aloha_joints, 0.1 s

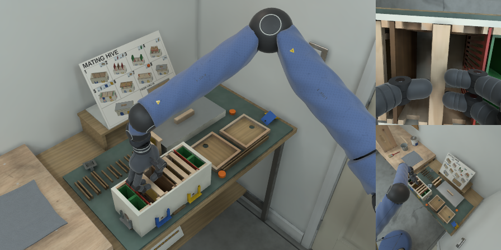R joints -13 124 -21 96 -54 31 88, 527 -838 149, -5 2 -100, 97 24 -5, 13, tips 0 -19 158, 15 16 161, -15 16 161. Torso joints 623. Base. Camera 818 -18 1189, -36 -65 -66, -87 49 -1
[-0.232, 2.167, -0.364, 1.668, -0.937, 0.539, 1.544, 0.08, 0.000, -0.019, 0.158, 0.015, 0.016, 0.161, -0.015, 0.016, 0.161, 0.623, 0.000, 0.000, 0.000]

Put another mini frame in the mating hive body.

[-0.233, 2.166, -0.364, 1.680, -0.933, 0.507, 1.556, 0.00, 0.000, -0.013, 0.155, 0.015, 0.013, 0.159, -0.015, 0.012, 0.158, 0.623, 0.000, 0.000, 0.000]
